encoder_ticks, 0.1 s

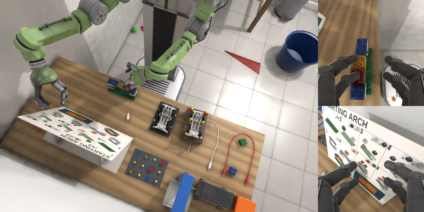R joints 18 -8 84 36 66 -101 71, 641 -232 255, 56 42 -72, 60 -80 0, 50, tips 18 -33 147, 18 33 147, -18 33 147, -18 -33 147. L joints -15 -49 74 75 73 -105 50, 361 -44 114, 2 -67 -74, -100 0 -4, 50, tips 18 33 146, 18 -33 147, -18 -30 145, -18 33 147. Torso joints 743. Base. Camera 784 248 1088, -33 -8 -94, -36 93 5
2255,1954,3008,2453,2802,895,2859,50,18,-33,147,18,33,147,-18,33,147,-18,-33,147,1877,1493,2892,2900,2876,857,2612,50,18,33,146,18,-33,147,-18,-30,145,-18,33,147,743,0,0,2048

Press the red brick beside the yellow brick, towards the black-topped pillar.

2255,1955,3009,2452,2802,894,2861,50,18,-33,147,18,32,147,-18,33,147,-18,-32,146,1880,1489,2918,2888,2898,821,2647,50,18,33,146,18,-33,147,-18,-39,149,-18,33,146,742,0,0,2048
